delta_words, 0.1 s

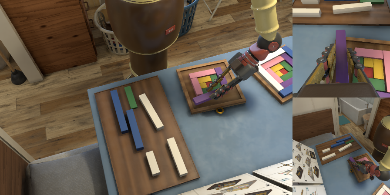R 215 959 647, -66 70 -28, -38 1 93, 28. Camera 1046, -5 84 55, 100 6 0

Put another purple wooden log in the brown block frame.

R right 29 down 9 away 24 cw 8 close 8
